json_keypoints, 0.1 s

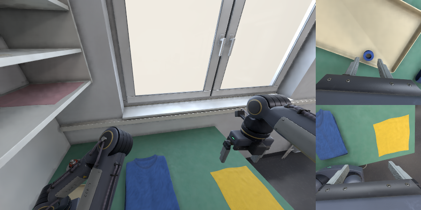R 325 -305 392, 0 0 -100, 0 -100 0, 110. L 254 383 61, 0 0 -100, 35 -94 0, 50. Base. Camera 63 -1 770, 87 -1 -49, -1 -100 0
{"right": {"points": [324.8, -305.4, 511.6, 324.6, -240.2, 391.7, 324.6, -370.2, 391.5]}, "left": {"points": [254.4, 382.1, 180.6, 266.4, 349.7, 60.5, 242.2, 415.6, 60.8]}, "base": [0.0, 0.0, 0.000]}

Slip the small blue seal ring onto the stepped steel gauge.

{"right": {"points": [324.6, -305.4, 511.6, 324.5, -240.2, 391.8, 324.5, -370.2, 391.5]}, "left": {"points": [255.3, 382.9, 175.3, 265.3, 352.5, 55.4, 245.0, 412.4, 55.2]}}
